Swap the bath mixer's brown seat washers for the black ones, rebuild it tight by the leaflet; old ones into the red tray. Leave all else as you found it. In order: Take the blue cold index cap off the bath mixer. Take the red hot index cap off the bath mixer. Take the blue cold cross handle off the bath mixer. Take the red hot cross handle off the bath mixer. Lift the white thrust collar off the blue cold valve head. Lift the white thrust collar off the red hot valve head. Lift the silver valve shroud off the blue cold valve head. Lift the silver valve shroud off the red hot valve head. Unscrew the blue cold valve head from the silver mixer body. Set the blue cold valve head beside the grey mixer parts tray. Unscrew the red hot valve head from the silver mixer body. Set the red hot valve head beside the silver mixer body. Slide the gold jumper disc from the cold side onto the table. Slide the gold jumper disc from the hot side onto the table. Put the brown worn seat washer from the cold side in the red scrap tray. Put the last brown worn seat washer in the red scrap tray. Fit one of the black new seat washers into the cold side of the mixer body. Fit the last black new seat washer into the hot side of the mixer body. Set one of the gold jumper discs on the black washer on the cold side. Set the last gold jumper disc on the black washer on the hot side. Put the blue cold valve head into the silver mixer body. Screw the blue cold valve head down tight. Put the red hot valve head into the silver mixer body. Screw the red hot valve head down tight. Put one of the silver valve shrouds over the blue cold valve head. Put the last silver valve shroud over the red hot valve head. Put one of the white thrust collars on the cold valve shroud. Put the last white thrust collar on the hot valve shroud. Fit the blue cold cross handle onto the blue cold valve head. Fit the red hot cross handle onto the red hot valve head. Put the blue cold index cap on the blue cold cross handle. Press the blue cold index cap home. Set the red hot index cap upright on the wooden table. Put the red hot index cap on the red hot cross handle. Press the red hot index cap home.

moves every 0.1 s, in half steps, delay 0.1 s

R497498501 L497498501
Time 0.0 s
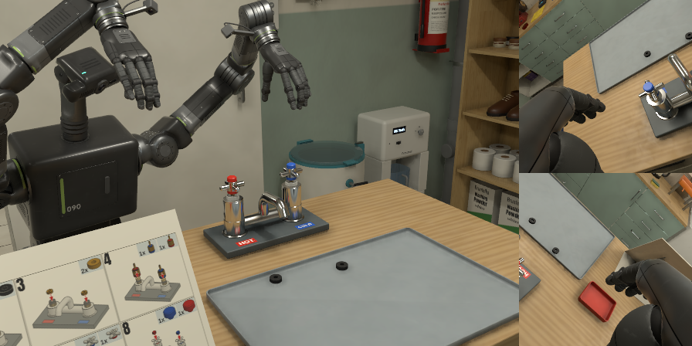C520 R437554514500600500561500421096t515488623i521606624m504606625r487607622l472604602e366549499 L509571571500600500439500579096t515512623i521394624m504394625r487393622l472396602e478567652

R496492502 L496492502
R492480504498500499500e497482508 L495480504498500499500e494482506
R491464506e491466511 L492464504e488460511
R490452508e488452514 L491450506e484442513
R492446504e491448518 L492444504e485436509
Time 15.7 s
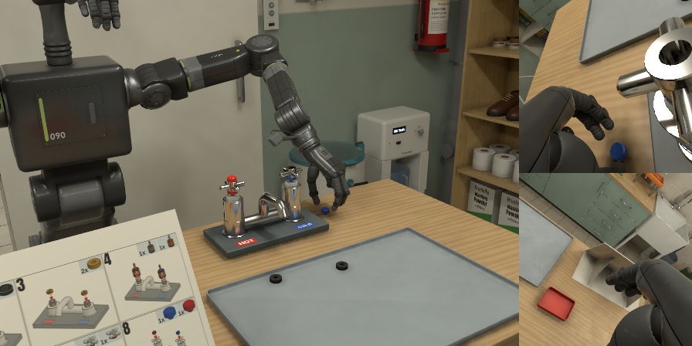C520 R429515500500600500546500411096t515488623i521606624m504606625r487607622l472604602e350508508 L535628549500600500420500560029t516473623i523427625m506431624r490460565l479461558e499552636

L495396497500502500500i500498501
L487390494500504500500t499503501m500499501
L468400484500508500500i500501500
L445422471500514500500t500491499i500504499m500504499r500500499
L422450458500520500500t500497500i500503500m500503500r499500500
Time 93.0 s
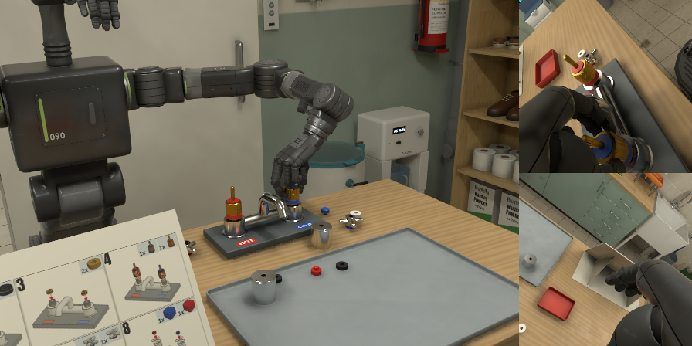C520 R429515500500600500546500411096t515488623i521606624m504606625r487607622l472604602e350508508 L514616536500600500588500547027t516474624i524432625m506432625r490460565l479460558e505564613

L497496498500480500500t501477492i499510497r500500497
L497496498501436498500t501478493m500511496l501499498
L497496501499402497500t501476492r500500497l500500498
L497496501498392499500t501473490i498511497m499513495l500500498
L497496501498400499500t500480493i498508498m500510496r500499497l500500498
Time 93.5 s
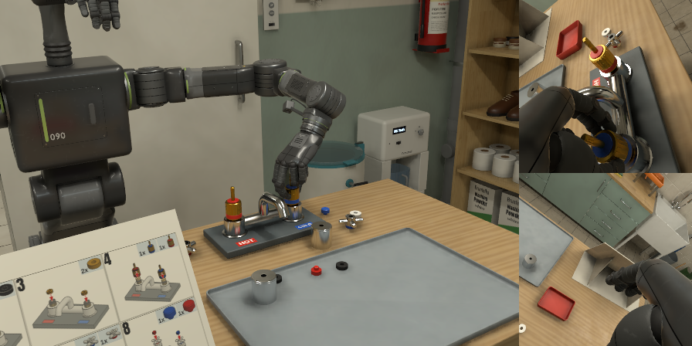C520 R429515500500600500547500411096t515488623i521606624m504606625r487607622l472604602e350508508 L514616536500600501564499577027t516473624i524432625m506432625r490460561l479460554e504565623

L498496499498408499500t501478493i498509498l500499498
L498496499498412499500t501476492i498511498m500512496r500499498l500499498
L498496499500416500500t502471490i498513497m499514495r500499498
L498498499500416500500t502471489i498513496l500499499
L500498500500416500500r500498499e502494497
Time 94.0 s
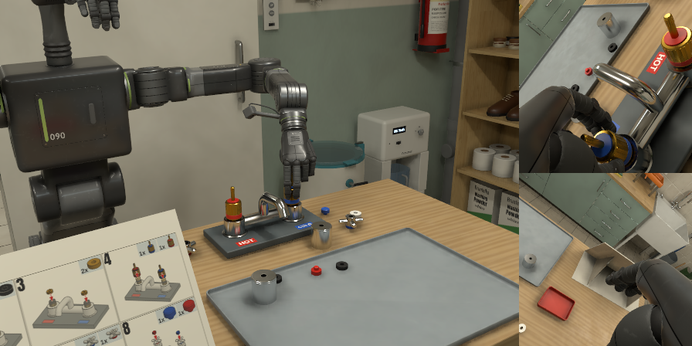C520 R428515500500600500546500411096t515488623i521606624m504606625r487607622l472604602e350508508 L514616536500600501488500599026t516473624i524432625m506432625r490459557l478459551e500566637

L500496500500412500500
L500496500500406500500
L500498500501400498500e516488439
L500498500501392498500
L502496501501384498500
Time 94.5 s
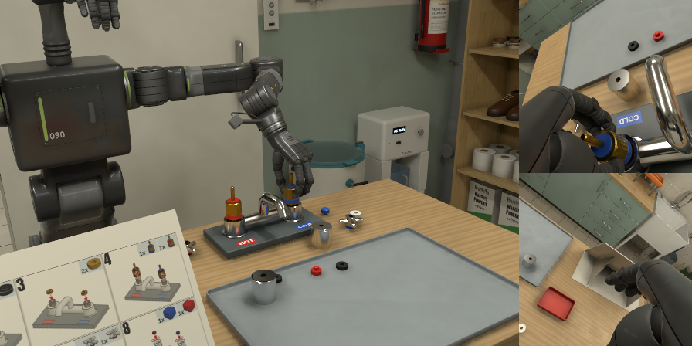C520 R428516500500600500546500411096t515488623i521606624m504606625r487607622l472604602e350508508 L514616536500600500420500560026t516473624i524432625m506432625r490457556l478458551e502564630

L502496501500382500500e507484390
L502498501502382501500
L501498503502384501500e493484395
L499498502503398499500t501480494i499508498m500508497e489478411
L499496502503442499500t500495499i500502500m500502500e491476451
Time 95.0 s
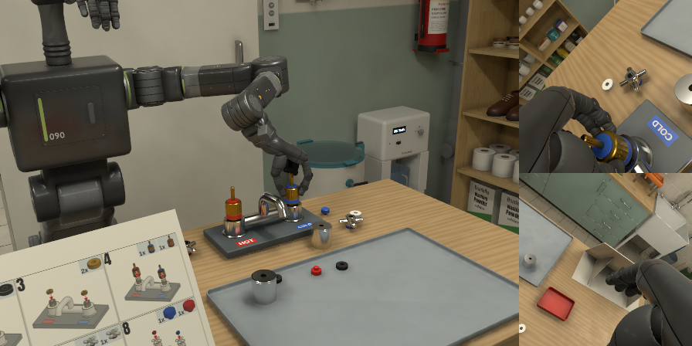C520 R429516499500600500546500411096t515488623i521606624m504606625r487607622l472604602e350507508 L514616536500600499407500462026t516474624i524433625m506433625r490457556l478458551e504560604

L499496504502496501500t501500500i500499500m500499500e497478493
L499498504499554502500t501501500i500498500m500499500e504478541
L498498503499594502500t500501500i500497500m500498500
L495498504501612503500t499501499i500497500m500497500
L496500502502616501500t499502499i500497500m500497500
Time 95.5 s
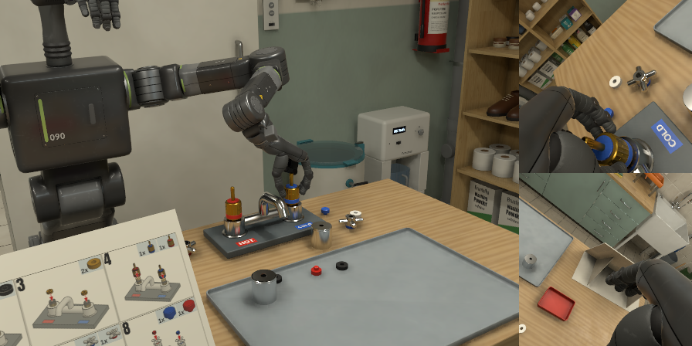C520 R429515500500600500547500411096t515488623i521606624m504606625r487607622l472604602e350508509 L514616536500600500404500471032t517478625i524431625m506431625r490457556l478458551e504555605

L497498501500618500500i500499500
L496498499499616502500
L496498499499608502500t500501500r500501502l500501502
L497498501497604501500t499501500i500499500m500499500r500501504l501502503
L497496501497596501500t499500501r500503505l501502506
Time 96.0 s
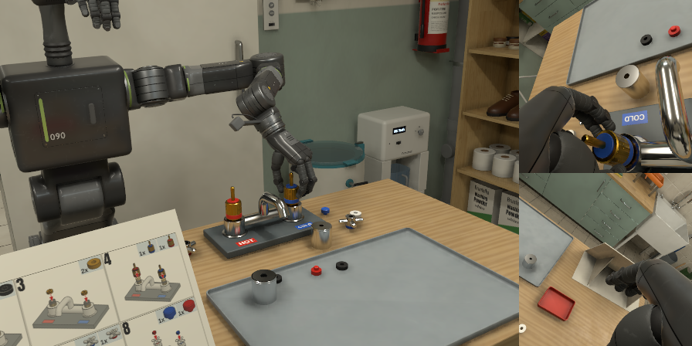C520 R429515500500600500546500411096t515488623i521606624m504606625r487607622l472604602e350508508 L514616536500600502424499564037t516480624i524429625m506428625r490458557l478458551e502562630

L497496501496590502500m501499500r500501506l500501503
L498496499496588502500l500500502
L500496500497586501500r500499503l500500502
L498496499497584501500i500499501r500500502e508492481
L498496499499586502500r500500502
